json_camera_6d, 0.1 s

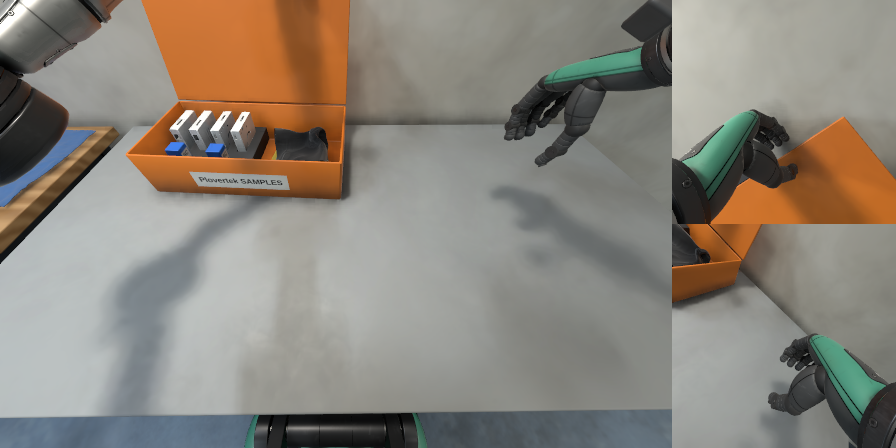R 299 -124 347, 0 61 80, -14 -79 60, 52, tips 14 14 124, 21 80 125, 4 80 125, -13 81 121, -28 83 109. L -75 -470 410, 3 -8 100, -6 99 8, 37, tips 14 -21 124, 21 -73 125, 4 -73 126, -12 -74 122, -28 -75 109. Base. Head 0 38. Camera 367, 0 -60 -80
{"right": {"position": [0.299, -0.124, 0.347], "rotation": [-0.990, 0.115, -0.082, -0.141, -0.788, 0.600], "gripper": 0.052, "thumb": [0.014, 0.014, 0.124], "index": [0.021, 0.080, 0.125], "middle": [0.004, 0.080, 0.125], "ring": [-0.013, 0.081, 0.121], "little": [-0.028, 0.083, 0.109]}, "left": {"position": [-0.075, -0.470, 0.410], "rotation": [0.998, 0.064, -0.028, -0.061, 0.995, 0.083], "gripper": 0.037, "thumb": [0.014, -0.021, 0.124], "index": [0.021, -0.073, 0.125], "middle": [0.004, -0.073, 0.126], "ring": [-0.012, -0.074, 0.122], "little": [-0.028, -0.075, 0.109]}, "base": [0.000, 0.000, 0.000], "head": [-0.001, 0.665]}

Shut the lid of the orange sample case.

{"right": {"position": [0.299, -0.124, 0.346], "rotation": [-0.990, 0.115, -0.082, -0.141, -0.787, 0.600], "gripper": 0.051, "thumb": [0.015, 0.013, 0.124], "index": [0.021, 0.080, 0.125], "middle": [0.004, 0.081, 0.125], "ring": [-0.013, 0.081, 0.121], "little": [-0.028, 0.083, 0.109]}, "left": {"position": [-0.075, -0.469, 0.411], "rotation": [0.998, 0.064, -0.028, -0.061, 0.995, 0.084], "gripper": 0.038, "thumb": [0.015, -0.022, 0.124], "index": [0.021, -0.073, 0.125], "middle": [0.004, -0.073, 0.126], "ring": [-0.012, -0.074, 0.122], "little": [-0.028, -0.075, 0.109]}, "base": [0.000, 0.000, 0.000], "head": [0.001, 0.665]}
